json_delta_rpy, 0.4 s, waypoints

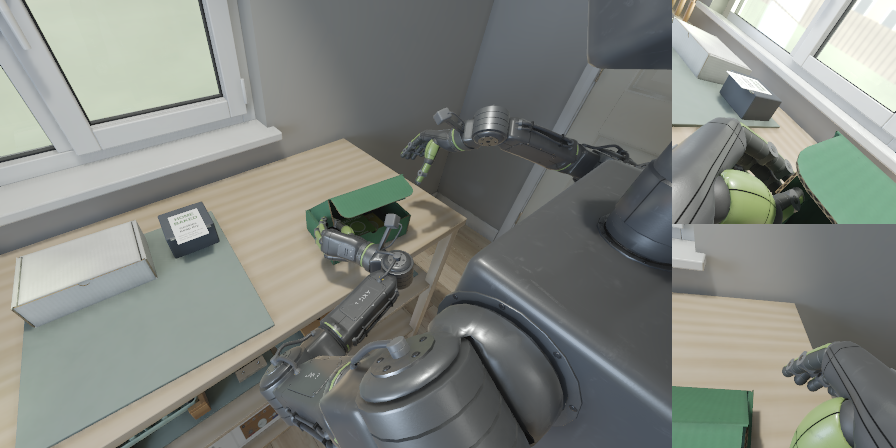R 473 -263 983, 26 33 -91, 89 -45 9, 94, tips 15 -8 124, 21 101 126, 4 101 125, -13 102 122, -28 100 105. L 498 -15 892, 88 -38 -27, -43 -89 -13, 0, tips 20 -43 123, 21 -59 126, 4 -55 127, -13 -56 121, -20 -50 109. Base. Camera 30 326 1425, 58 -45 -68, -59 -80 2

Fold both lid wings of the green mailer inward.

{"right": {"position": {"x": 12.5, "y": 50.2, "z": 13.2}, "rotation": {"roll": -8.2, "pitch": 7.6, "yaw": 13.0}, "grip": 0.90, "thumb": {"thumb_x": 0.0, "thumb_y": 4.5, "thumb_z": 1.0}, "index": {"index_x": 0.0, "index_y": -2.0, "index_z": 0.0}, "middle": {"middle_x": 0.0, "middle_y": -2.0, "middle_z": 0.0}, "ring": {"ring_x": 0.0, "ring_y": -2.0, "ring_z": 0.0}, "little": {"little_x": -1.0, "little_y": 0.0, "little_z": 0.0}}, "left": {"position": {"x": -0.3, "y": -0.2, "z": -7.0}, "rotation": {"roll": 0.3, "pitch": 0.6, "yaw": -0.4}, "thumb": {"thumb_x": 1.8, "thumb_y": -12.0, "thumb_z": -5.0}, "index": {"index_x": -0.5, "index_y": 9.6, "index_z": -3.4}, "middle": {"middle_x": 0.6, "middle_y": 7.2, "middle_z": -3.3}, "ring": {"ring_x": 0.1, "ring_y": -0.5, "ring_z": 0.2}, "little": {"little_x": -16.4, "little_y": -2.1, "little_z": 1.6}}}
